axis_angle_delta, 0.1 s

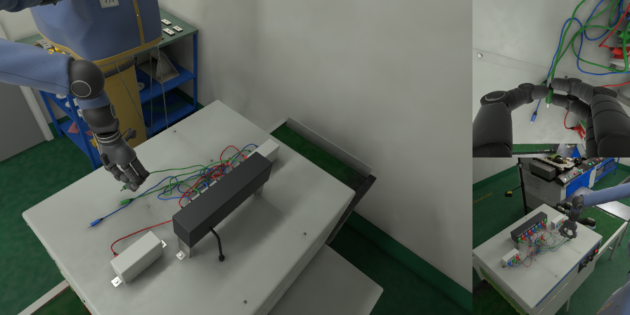R 713 -399 80, 18 5 -98, 95 24 19, 3, tips 0 -15 159, 15 9 160, -15 10 161. Base. Camera 1302 -660 887, -40 54 -74, 73 68 9

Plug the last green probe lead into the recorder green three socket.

position: 2.5 0.2 1.7; rotation: 0.03 -0.04 1.00 21.2; gripper: 0.0; thumb: 0.0 1.0 -0.6; index: 0.0 -0.7 -0.4; middle: 0.0 -0.9 -0.5
base: 0.0 0.0 0.0
